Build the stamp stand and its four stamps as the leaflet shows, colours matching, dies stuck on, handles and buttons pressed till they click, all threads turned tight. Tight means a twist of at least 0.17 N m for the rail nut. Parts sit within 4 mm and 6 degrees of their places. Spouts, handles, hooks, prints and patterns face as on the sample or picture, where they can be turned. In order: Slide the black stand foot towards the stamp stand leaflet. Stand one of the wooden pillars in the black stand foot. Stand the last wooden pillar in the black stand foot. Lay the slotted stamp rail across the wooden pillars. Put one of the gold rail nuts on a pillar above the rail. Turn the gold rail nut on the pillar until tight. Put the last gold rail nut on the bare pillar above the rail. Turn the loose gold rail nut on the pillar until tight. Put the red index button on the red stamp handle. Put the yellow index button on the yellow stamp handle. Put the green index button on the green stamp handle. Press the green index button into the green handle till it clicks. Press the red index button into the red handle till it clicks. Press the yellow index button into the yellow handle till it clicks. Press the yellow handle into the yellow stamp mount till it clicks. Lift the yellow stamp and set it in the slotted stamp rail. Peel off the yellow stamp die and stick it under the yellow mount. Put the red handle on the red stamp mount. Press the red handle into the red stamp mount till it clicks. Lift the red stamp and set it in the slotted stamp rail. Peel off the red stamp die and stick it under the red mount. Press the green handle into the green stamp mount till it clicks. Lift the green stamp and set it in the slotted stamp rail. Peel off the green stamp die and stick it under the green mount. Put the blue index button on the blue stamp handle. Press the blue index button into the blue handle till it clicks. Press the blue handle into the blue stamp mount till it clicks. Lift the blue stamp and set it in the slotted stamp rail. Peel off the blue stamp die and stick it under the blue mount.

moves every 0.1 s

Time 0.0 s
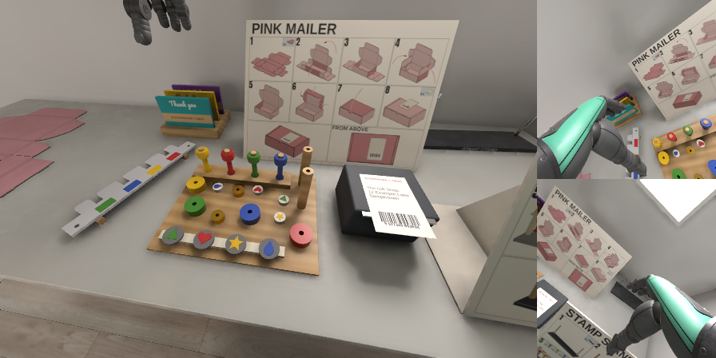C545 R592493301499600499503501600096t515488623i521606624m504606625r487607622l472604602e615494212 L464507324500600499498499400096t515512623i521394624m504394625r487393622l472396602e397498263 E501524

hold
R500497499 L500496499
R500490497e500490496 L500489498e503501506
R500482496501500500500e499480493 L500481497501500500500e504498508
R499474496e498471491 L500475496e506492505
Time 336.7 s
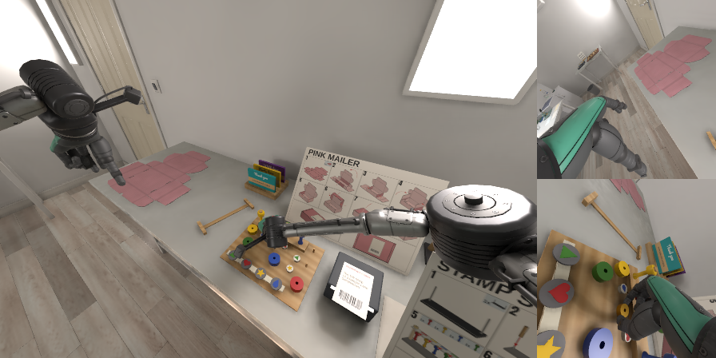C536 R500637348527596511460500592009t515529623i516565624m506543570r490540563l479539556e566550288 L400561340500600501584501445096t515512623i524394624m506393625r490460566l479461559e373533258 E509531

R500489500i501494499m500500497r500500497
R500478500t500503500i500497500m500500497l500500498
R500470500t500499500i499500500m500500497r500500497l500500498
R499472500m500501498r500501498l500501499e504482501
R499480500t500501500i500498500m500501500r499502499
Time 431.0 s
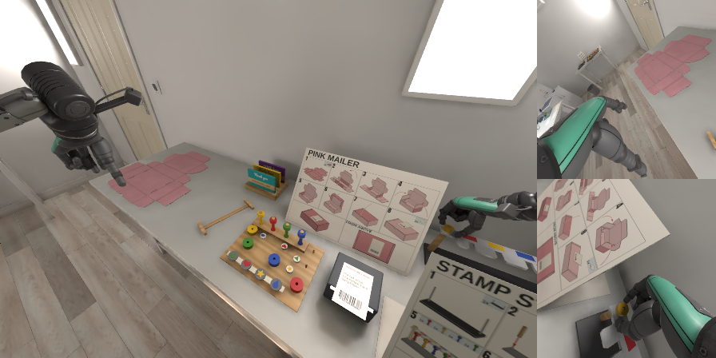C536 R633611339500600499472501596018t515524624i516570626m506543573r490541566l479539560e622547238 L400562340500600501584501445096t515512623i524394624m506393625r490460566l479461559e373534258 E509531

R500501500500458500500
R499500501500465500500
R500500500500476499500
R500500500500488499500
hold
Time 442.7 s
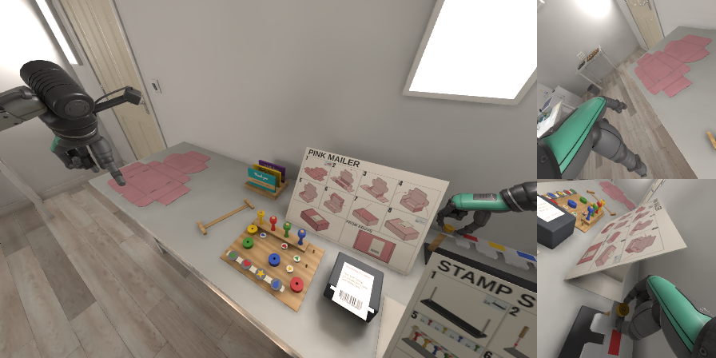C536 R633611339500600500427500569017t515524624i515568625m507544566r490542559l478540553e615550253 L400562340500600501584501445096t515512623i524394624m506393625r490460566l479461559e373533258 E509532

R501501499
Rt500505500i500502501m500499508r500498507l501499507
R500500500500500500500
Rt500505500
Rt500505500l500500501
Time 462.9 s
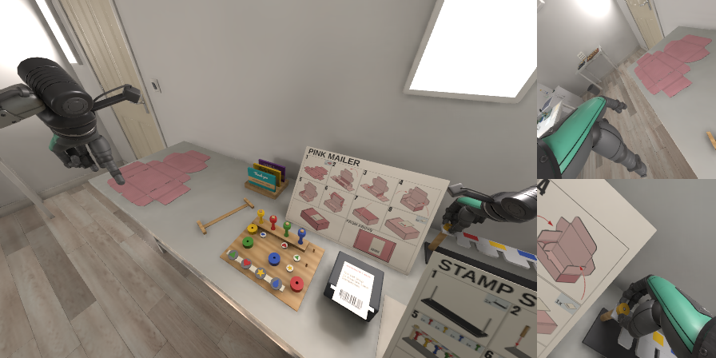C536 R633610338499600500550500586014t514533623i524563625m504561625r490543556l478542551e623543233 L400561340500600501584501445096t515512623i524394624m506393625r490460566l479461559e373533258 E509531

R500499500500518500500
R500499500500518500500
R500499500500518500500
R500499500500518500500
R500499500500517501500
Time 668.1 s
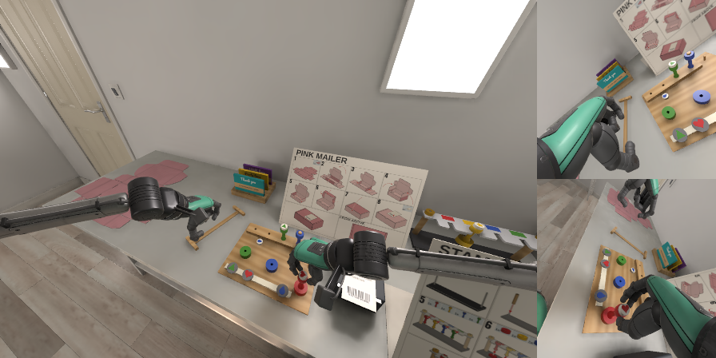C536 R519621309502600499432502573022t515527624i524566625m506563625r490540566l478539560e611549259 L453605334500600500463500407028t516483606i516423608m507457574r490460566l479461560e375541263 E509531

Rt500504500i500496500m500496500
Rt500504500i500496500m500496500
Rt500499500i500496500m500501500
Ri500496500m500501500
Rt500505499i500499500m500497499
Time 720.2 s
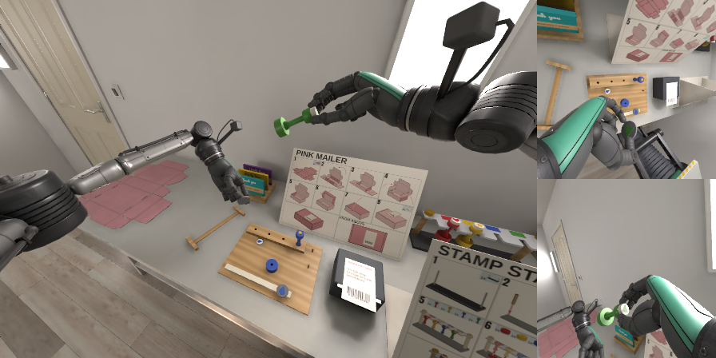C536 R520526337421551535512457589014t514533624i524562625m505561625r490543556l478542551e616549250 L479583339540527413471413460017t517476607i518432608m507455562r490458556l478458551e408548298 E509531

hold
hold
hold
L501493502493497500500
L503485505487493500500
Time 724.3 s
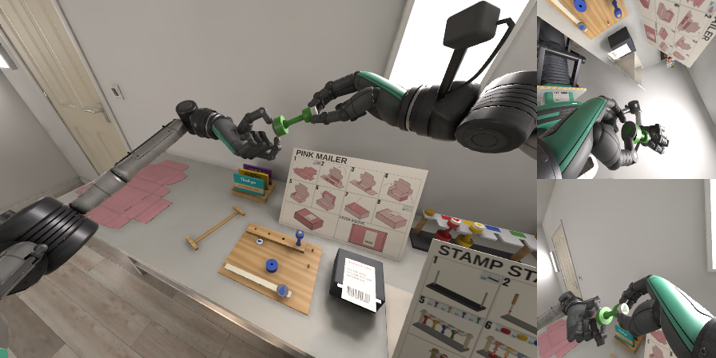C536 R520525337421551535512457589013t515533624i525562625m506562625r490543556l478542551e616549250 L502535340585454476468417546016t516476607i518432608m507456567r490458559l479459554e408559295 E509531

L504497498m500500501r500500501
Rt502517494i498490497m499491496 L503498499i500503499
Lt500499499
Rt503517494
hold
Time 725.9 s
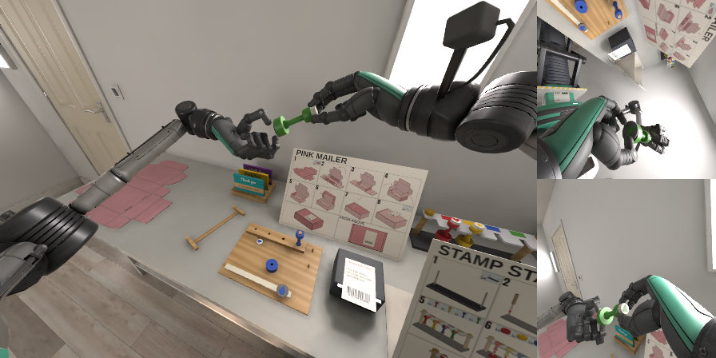C536 R520525337421551535512457589013t515534624i525562625m505561625r490543556l478542551e616549250 L501536341585453476468417546011t517474607i518438609m507457574r490459566l478461559e408560295 E509531

Lt501495500i501506500
Lt500496500i500506500
Lt500497500i500505500
Lt500497500i501506500
Lt500496500i501505499
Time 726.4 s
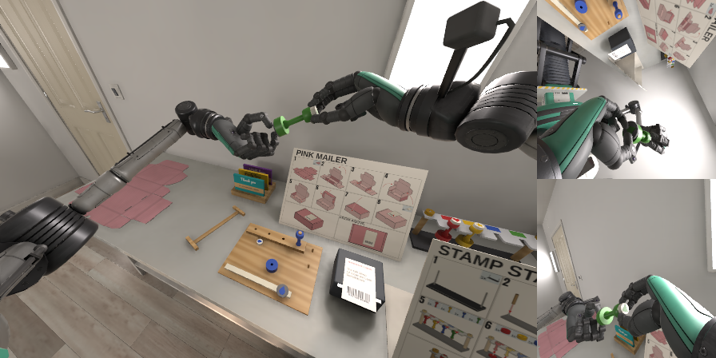C536 R520525337421551535512457589013t515534624i525562625m505561625r490543556l478542551e616549250 L501536341585453476468417546001t517467607i519446609m507456574r490459566l478461559e408560295 E509531

Lt500496500
L499501500t500501500i499491500
L493503502t500507500i498485500
L486507504t499513500i497481500
L478512506t499511500
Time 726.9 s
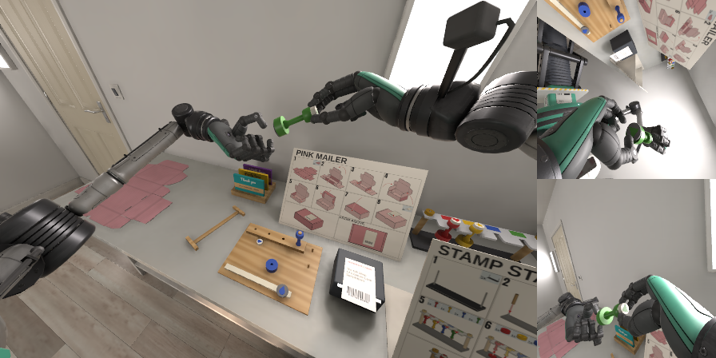C536 R520525337421551535512457589013t515534624i525562625m505561625r490543556l478542551e616549250 L497538342585454476468417546016t517475607i517431608m507456574r490459566l478461559e407560294 E509531

L475514507
L479511506
L487506503
L494503501
Ri497489497m501492497
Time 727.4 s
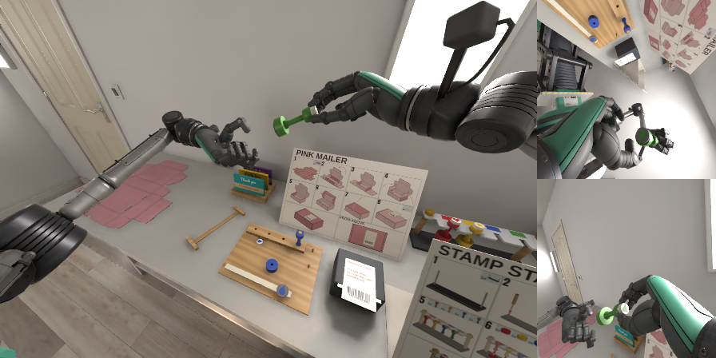C536 R520525337421551535512457589013t515534624i525562625m505561625r490543556l478542551e616549250 L489542344585453476468417546022t516479607i516427608m507456574r490459566l478461559e404561292 E509531

hold
hold
hold
hold
R505503499499501499500 L497501501501501500500t500503500i500496500
R512508498497503497500 L495503502503502500500t500504500
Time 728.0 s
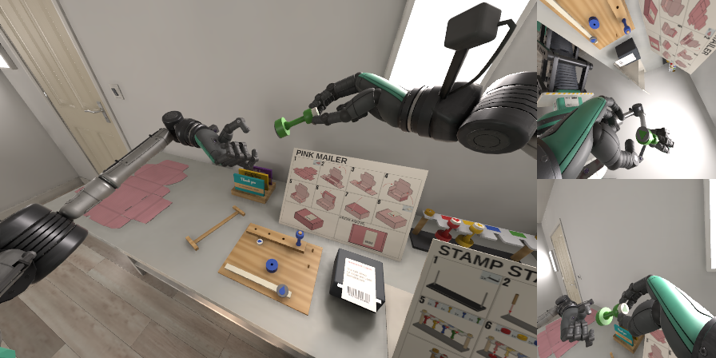C536 R521526336422552535513458590013t515534624i524562625m506562625r490543556l478542551e616549250 L489543344585454475468417546025t517480607i516425608m507456574r490459566l478461559e404561292 E509531

R524516496495506494500 L496502502507504500500
R533523493493508492500 L498500502511506501500
R540528492491509491500 L500499502515508501500
R543530492490510490500 L501498501516509501500
R544530493490511489500 L501498502517509501500
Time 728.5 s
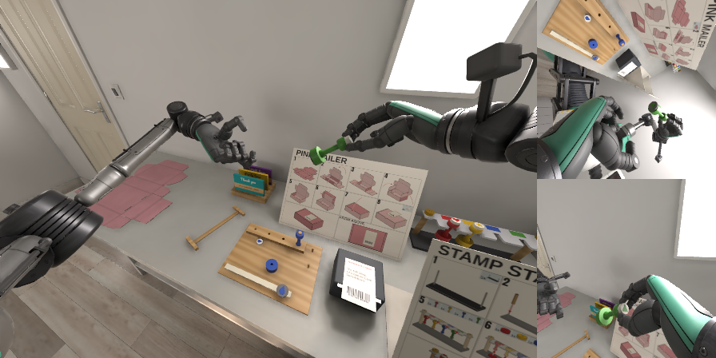C536 R541540333437568538521468592013t515534624i524562625m506562625r490543556l478542551e622545236 L487543345581463454474408529028t517483607i516423608m507456574r490459566l478461559e410557297 E509531

R544531493490511489500 L500498502517509501500
R544531493490511489500 L500499502516509501500
R544531493490511490500 L501499502516509501500
R544531493490510490500 L501498501517509501500
R544531493490510489500 L501497501517510501500
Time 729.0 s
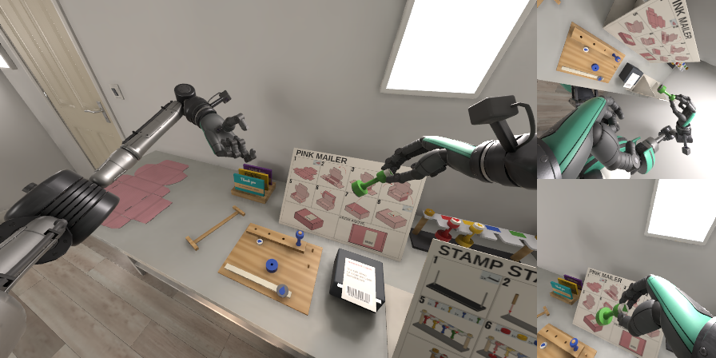C536 R565557329459584534534480592013t515534624i524562625m506562625r490543556l478542551e625540222 L487543345571481433478402504028t517483607i516423608m507456574r490459566l478461559e417551302 E509531

R545529494490511489500 L500497501517509501500
R546528494490511489500 L501498501516509501500e508484505
R546527495490511489500 L501498501516509502500
R547525495491511489500 L501497501517509501500e503481503
R549523496491511489500 L501498501517509501500
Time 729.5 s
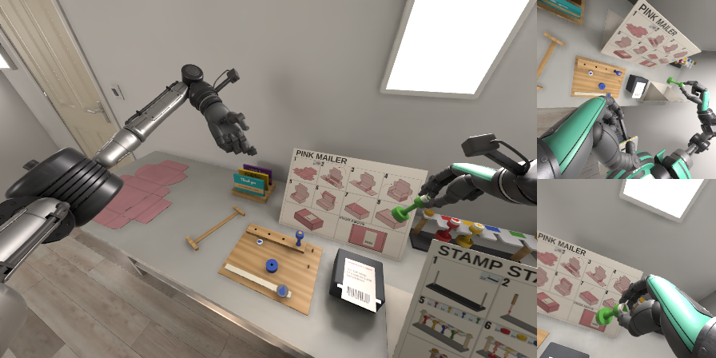C536 R591572326482595525549487586013t515534624i524562625m506562625r490543556l478542551e625538216 L487543345558505419479405478028t517483607i516423608m507456574r490459566l478461559e421543304 E509531

R550522496490512489500 L500498501517509501500
R550520496490512489500 L501498500517509501500e501487502
R550519497490511489500 L501497500517509501500
R551519497490511489500 L501497500516509501500e498487499
R551519497491510490500 L501498500516509501500
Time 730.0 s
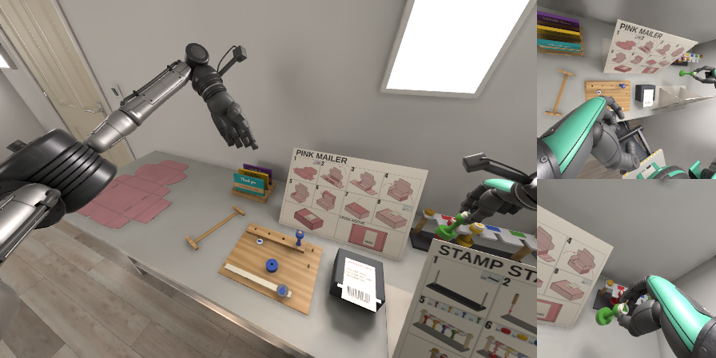C536 R618583323504600508564491577013t515534624i524562625m506562625r490543556l478542551e625539217 L487543345544531416474414455028t517483607i516423608m507456574r490459566l478461559e422536304 E509531

R550518496493509491500 L500498500517509501500
R548516495494507493500 L500497499517509501500
R546515494496504495500 L500497499514508501500
R545514493498503497500 L501498499512507501500
R545513492 L501499499509505501500
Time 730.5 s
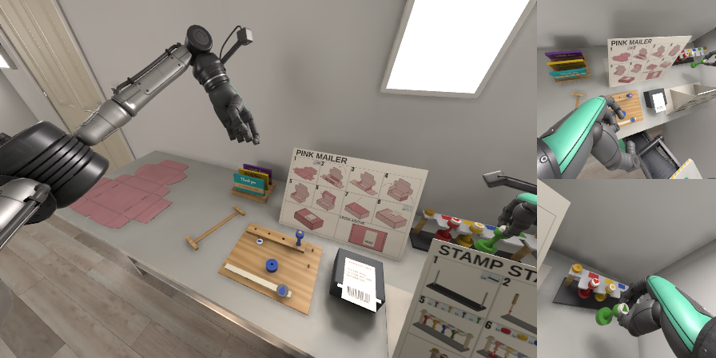C536 R643592320513599498570492571013t515534624i524562625m506562625r490543556l478542551e625540217 L487543345531553421468428439028t517483607i516423608m507456574r490459566l478461559e420533304 E509531

R545513493 L500499499505503500500
R545512492500500499500 L500499500502501500500
R544512492 L500500500
R542511493
R537511494
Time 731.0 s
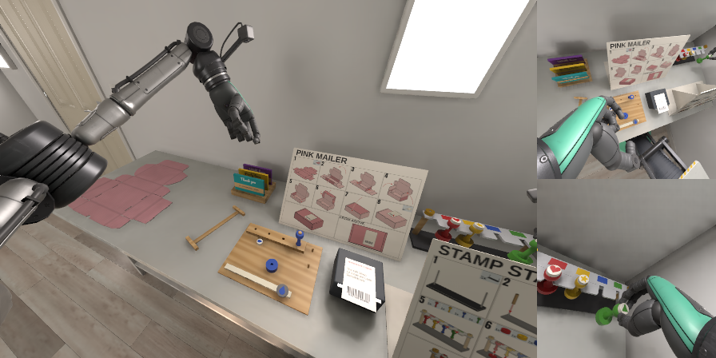C536 R666599316514599498570492571013t515534624i524562625m506562625r490543556l478542551e625540216 L487543345529556422467430437028t517483607i516423608m507456574r490459566l478461559e420533304 E509531

R527508495
R517504496
R508501498
hold
hold
hold
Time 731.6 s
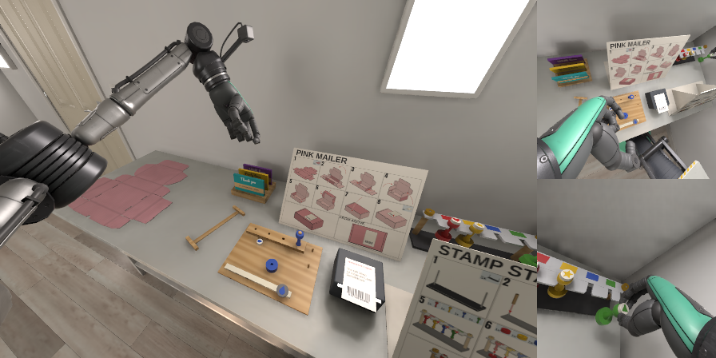C536 R673600314514599498570491571013t515534624i524562625m506562625r490543556l478542551e625541216 L487543345529555422467430437028t517483607i516423608m507456574r490459566l478461559e420533304 E509531

hold
hold
hold
R499499500
hold
hold
R500499500
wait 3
R500505501
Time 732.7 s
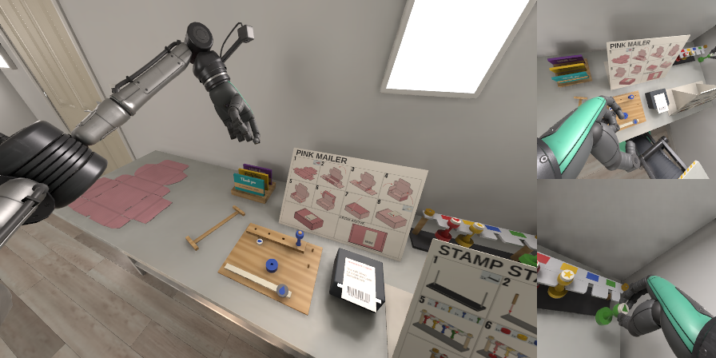C536 R672600315514599498570491571013t515534624i524562625m506562625r490543556l478542551e625541216 L487543345529555422467430437028t517483607i516423608m507456574r490459566l478461559e420533304 E509531

R500512503500500499500
R502518507499500498500
R504519512t503517494i498488495e499510516
R507513517
R509503521
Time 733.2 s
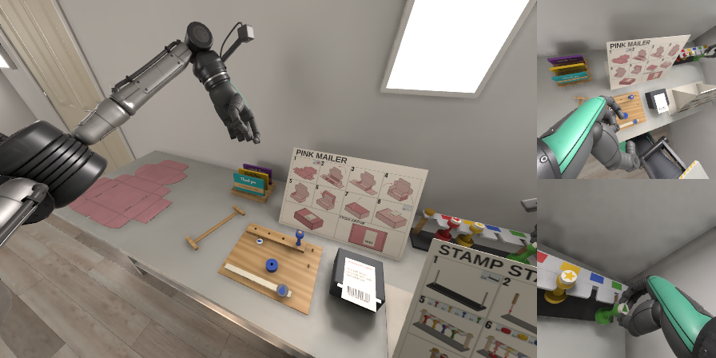C536 R675608320515599497569491571013t516533624i525562625m506561625r490543556l478542551e624545223 L487543345529556422467430437028t517483607i516423608m507456574r490459566l478461559e420533304 E509531

R508501520
R507500517500500499500
R505502511
R502503504
R500503500
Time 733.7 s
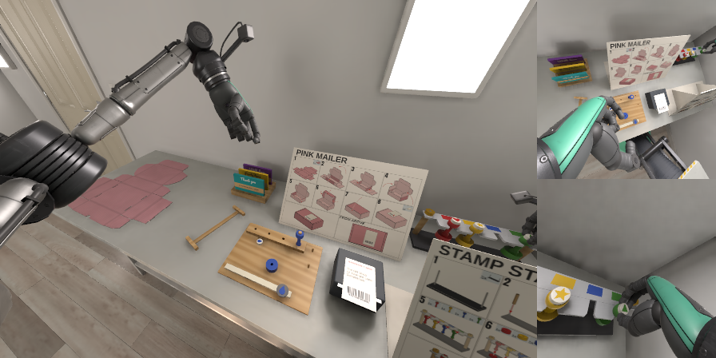C536 R677608327516599497569490571013t516533624i525561625m506561625r490543556l478542551e623549231 L487543345529556422467430437028t517483607i516423608m507456574r490459566l478461559e420533304 E509532

hold
R500502500
hold
hold
hold
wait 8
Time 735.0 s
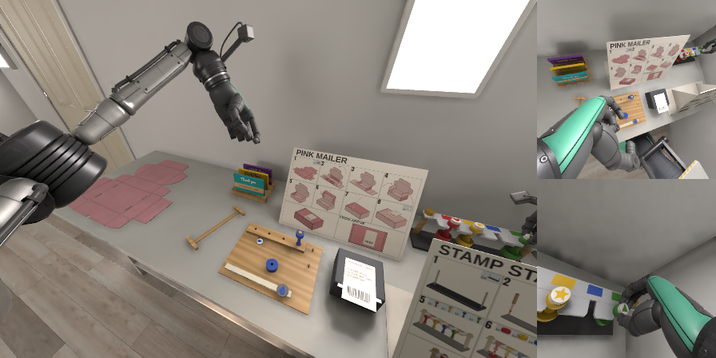C536 R677608327516599498569490571013t516533624i525561625m506561625r490543556l478542551e623550231 L487543345529555422467430437028t517483607i516423608m507456574r490459566l478461559e420533304 E509531

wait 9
R500501499t501509497i498495498m500496498
R500500499t499500500i500499500m500499500
Rt500499500i500501500m500501500
Rt500499500i500501500m500502500
Rt500498500i500502500m500503500
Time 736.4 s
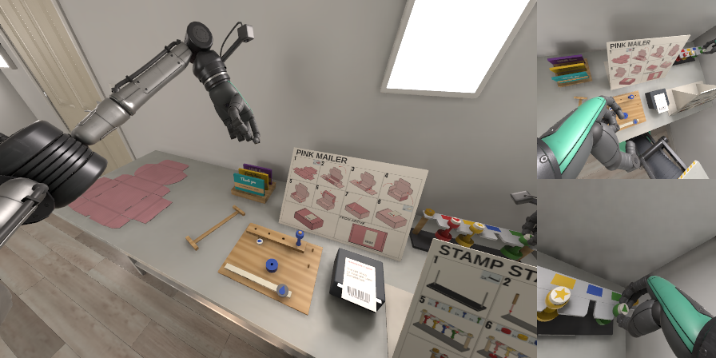C536 R677608327516599497569490571017t515531624i525563625m506563625r490543556l478542551e623549231 L487543345529555422467430437028t517483607i516423608m507456574r490459566l478461559e420533304 E509531

Rt500498500i500502500m500503500
Rt500494500i500506500m500506500r500498504l500499503
R500499500i499505500r500499503
Ri499503500m500503500r500498507l501498506
Rr500500504l501499504
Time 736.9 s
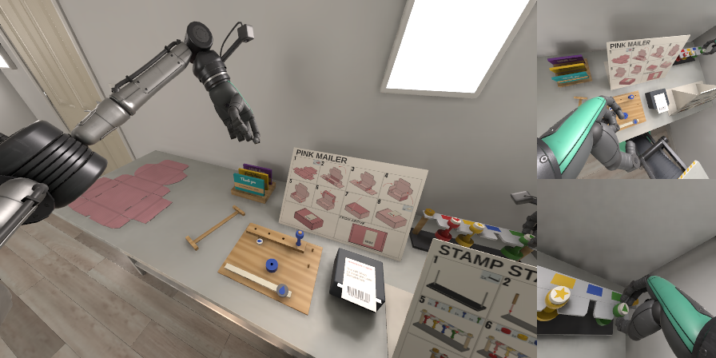C536 R677608326516599497569490571029t515525624i524569625m506569625r490541560l478540554e623549231 L487543345529555422467430437028t517483607i516423608m507456574r490459566l478461559e420533304 E509531

R499499500r500500504l500500503 Lt500497500i500503500
R499494500r500500502l500500502 L500503500501502499500t500495500i500505500
R499486500r500500502 L500507500503504498500i500505500
R497475500 L500513500505508497500t500500499i500501500
R492467499t500497500i500502500m500502500r500499501l501500501 L501519500506511496500t500498499i500503499m500500498r500500498l501500499
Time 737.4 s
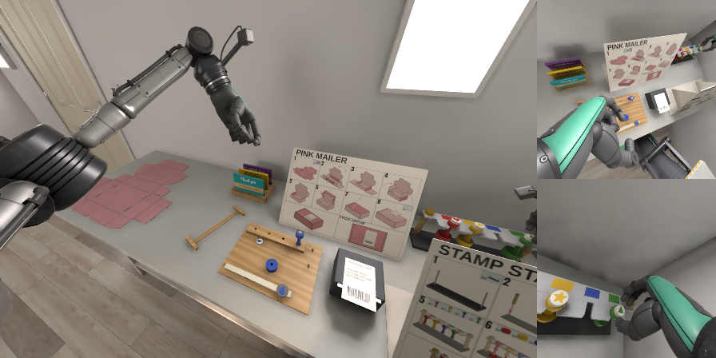C536 R677603327516599497569491571029t515525624i524569625m506569625r490541564l478539558e623548230 L487546345526558423461433437021t516478606i517428608m507456574r490459566l478461559e419534303 E509531

R480469498r500499501 L502524500508514495500t500499500i500501500m499500500r500501500l501500500
R466478497 L502526500509515495500t500501500i500502499
R455486497r500500501 L501527501509515495500t500500501i500499500m500500501r500500501
R449490497 L501527500509515495500e497510499
R446493497 L502527500509515494500
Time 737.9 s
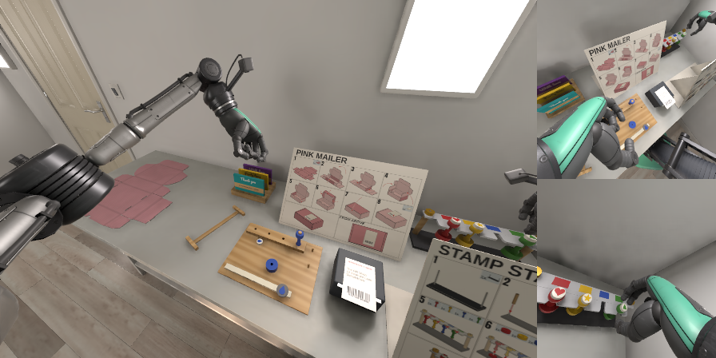C536 R659592326517599498569490571034t515522624i524571625m506571625r490540566l479539559e624544223 L487560346511567427439447441020t516478607i517429607m506456574r490460566l479461559e418541303 E509531

R445494496499499501500 L502526500509516494500
R446495496499498502500 L501527500509516495500
R446495497500497503500 L502526500510515495500
R446496498499494504500 L502527500510515494500i500501500
R446497498499492505500 L501526500509515494500
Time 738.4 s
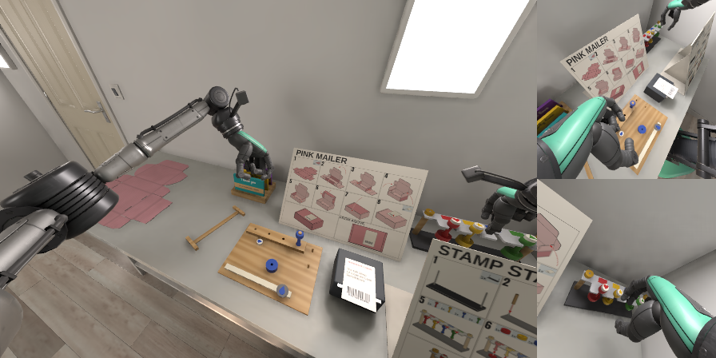C536 R631589324514599498566492575034t515522624i524571625m506571625r490541566l479539559e625543222 L488575346499578438419463454020t516477607i517429607m506456574r490460566l479461559e418548302 E509531

R446498499499490507500 L501526500509515494500
R448499500499488508500 L501527499509515495500
R455500500499489508500 L501527499509515495500
R463500499499490507500 L501527499509516495500
R474500499499493505500 L501526500509516494500
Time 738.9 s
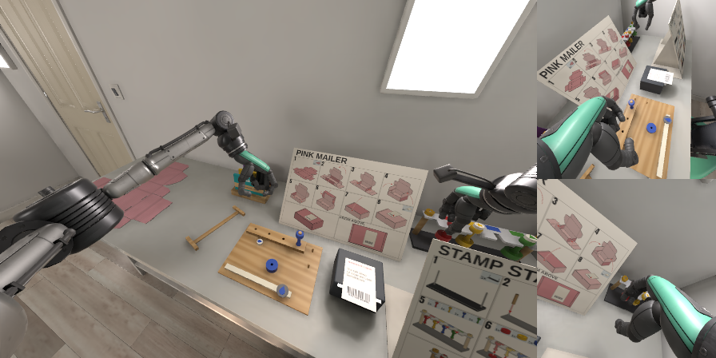C536 R605589324502600498551500586034t515522624i524571625m506571625r490541566l479539559e624544223 L488589346492588452406477475019t516477607i517430607m506456574r490460566l479461559e418555301 E509531

R484500500500495503500 L501527499509515494500e499509497
R492500500 L501527499509515494500
L500527499509515495500
L500527499509515495500
L501526500510516494500
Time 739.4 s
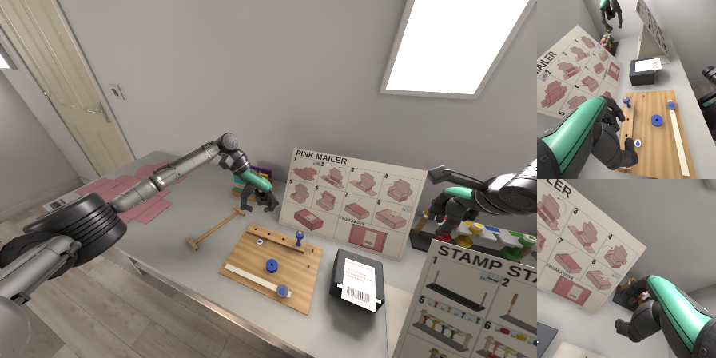C536 R601589324500600498548502588034t515522624i524571625m506571625r490541566l479539559e624544224 L488604347490595470401489499019t516477607i517430607m506456574r490460566l479461559e418561299 E509531

L501527500509516494500
L500527499509515495500
L500527499509515495500
L499527499509516495500
L500527499509516494500
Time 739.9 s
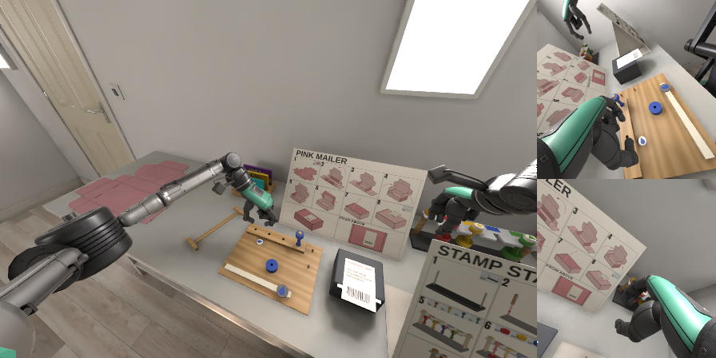C536 R601589324500600498548502588034t515522624i524571625m506571625r490541566l479539559e624544224 L488619347494599488404497527019t516477607i517430607m506456574r490460566l479461559e419567297 E509531

L500527499509515494500
L500525499508512496500
L500522500506509497500
L500518500e502503500
Re500497501 L499513500
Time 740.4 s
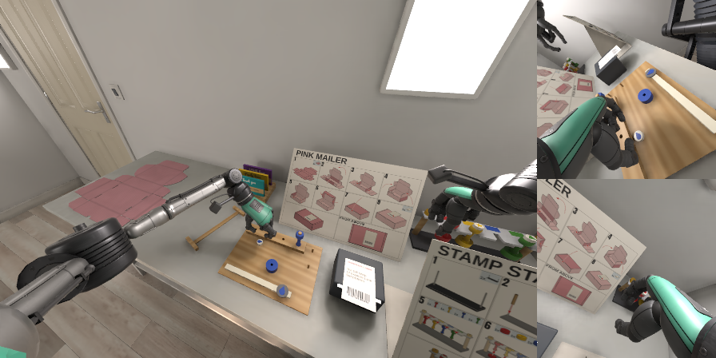C536 R601589324500600498548501588034t515522624i524571625m506571625r490541566l479539559e624544224 L489631347500600500411500545019t516477607i517430607m506456574r490460566l479461559e421572295 E509531

L499507500500500500500
hold
hold
hold
hold
L500505501
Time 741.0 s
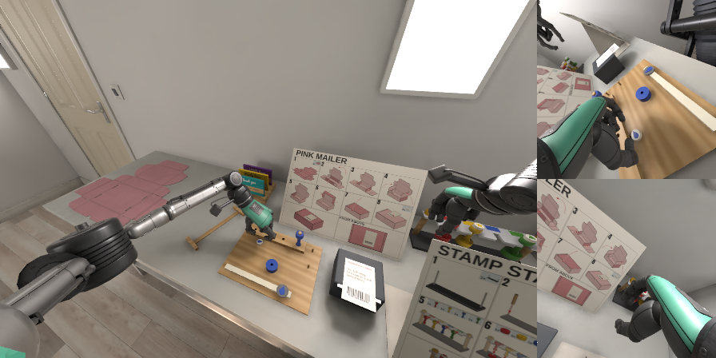C536 R601589324500600498548501588034t515522624i524571625m506571625r490541566l479539559e624543224 L489633347500600500411500545019t516477607i517430607m506456574r490460566l479461559e421572295 E509531

L500512502
L501517502
L501518501
L500516501
L500512500
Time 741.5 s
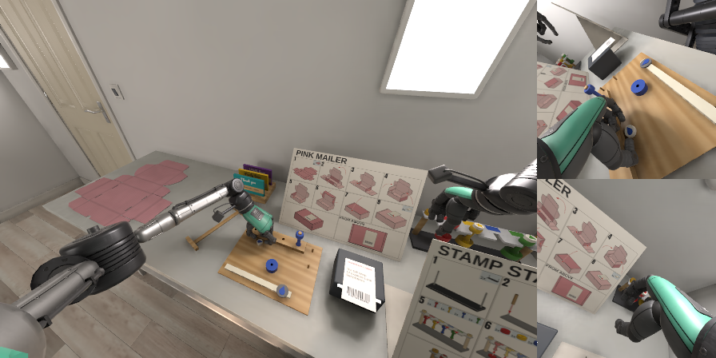C536 R601589324500600498548502588034t515522624i524571625m506571625r490541566l479539559e624543224 L489641348500600500411500545019t516477607i517430607m506456574r490460566l479461559e425574295 E509531

L500506500500500501500
hold
hold
hold
Lt501495499i501505500
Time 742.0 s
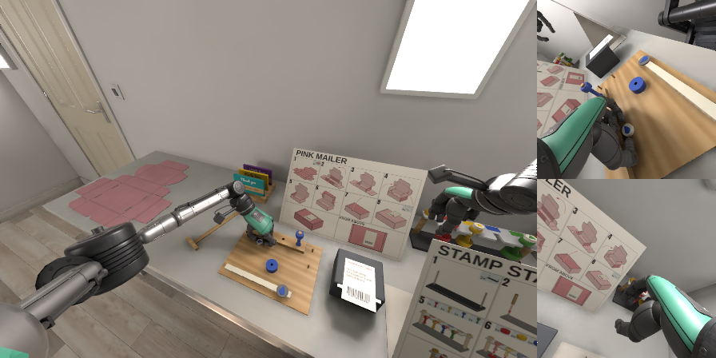C536 R601589324500600498548501588034t515522624i524571625m506571625r490541566l479539559e624543224 L489643348499600500411499545019t516477607i517430607m506456574r490460566l479461559e426575295 E509531

hold
Li501505500
Lt500498500i500505500
Li500505500
Lt500498500i500505500
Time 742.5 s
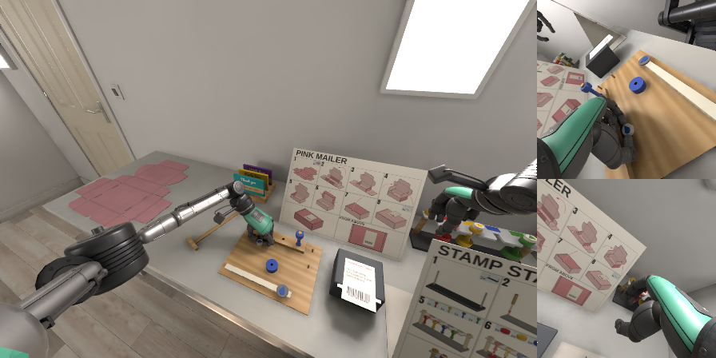C536 R601589324500600498548501588034t515522624i524571625m506571625r490541566l479539559e624543224 L489642348499600500411499545010t517472606i518438608m506456574r490460566l479461559e426575295 E509531

Lt500499500i500501500
Lt500499499i500501499m500500499r500500499
Lt501496499i501504498m500500497r500500497l500500497
hold
Lt501495499i501505498m500500497r500500497
Li501506498m500500497r500500497l501500498
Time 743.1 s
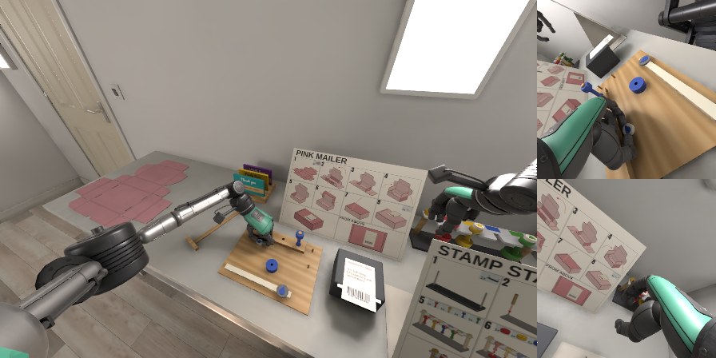C536 R601589324500600498548501588034t515522624i524571625m506571625r490541566l479539559e624543224 L489642348499600500411499545007t518470606i518439608m506456571r490460563l479460556e426574295 E509531

Lt500496498m500500497r500500497l501499498
Lt500496498m500500497r500500497l500499498
Lm500500497r500500497l500500498
L500498500m500500497l500500498
L500492500m500500497r500499497l500499498
